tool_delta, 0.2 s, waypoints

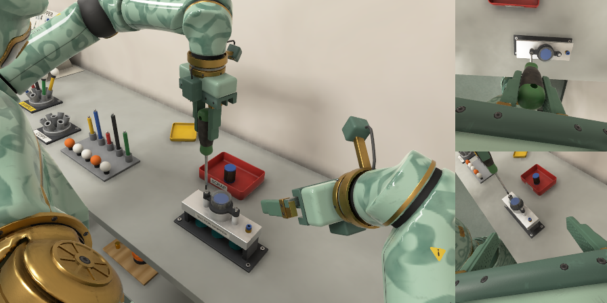R 133 346 379, -28 66 70, 93 0 38, 110. L -26 331 553, 0 100 1, 67 1 -74, 32. Base. Camera 614, 3 57 82, 100 -5 0

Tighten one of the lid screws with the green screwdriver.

R500500500500500500501 L500502500500500444490 B500500500
